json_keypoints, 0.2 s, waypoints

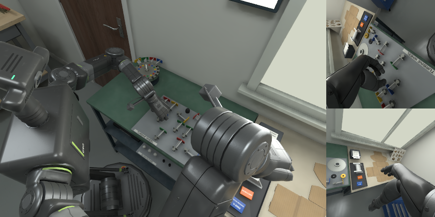R 502 -287 541, 0 0 -100, 100 0 0, 96, tips 15 -12 123, 21 106 124, 4 106 125, -13 107 122, -28 104 102. L 391 162 136, 8 37 -93, -55 79 27, 15, tips 15 -32 125, 23 -62 125, 6 -62 125, -10 -40 66, -22 -39 59. Base. Camera 299 -385 943, 12 58 -80, 98 -22 -1
{"right": {"points": [501.7, -287.1, 660.6, 443.8, -287.1, 540.5, 559.8, -287.2, 540.6], "thumb": [14.9, -12.0, 123.1], "index": [21.1, 105.6, 124.2], "middle": [3.9, 106.3, 125.3], "ring": [-12.6, 106.7, 121.6], "little": [-28.2, 104.4, 102.2]}, "left": {"points": [381.7, 117.6, 246.7, 381.8, 175.3, 140.1, 400.9, 148.0, 130.9], "thumb": [14.6, -32.0, 124.7], "index": [23.1, -61.6, 124.9], "middle": [6.1, -61.7, 124.8], "ring": [-10.0, -40.3, 65.7], "little": [-21.7, -39.1, 59.4]}, "base": [0.0, 0.0, 0.000]}

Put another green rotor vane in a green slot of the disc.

{"right": {"points": [501.8, -287.7, 660.6, 444.0, -287.7, 540.6, 560.0, -287.7, 540.7]}, "left": {"points": [372.7, 74.3, 205.7, 373.5, 131.6, 98.9, 392.4, 104.4, 90.0], "thumb": [14.7, -32.0, 124.7], "index": [23.1, -61.7, 124.9], "middle": [6.1, -60.9, 124.8], "ring": [-10.0, -40.3, 65.8], "little": [-21.5, -39.1, 59.5]}}
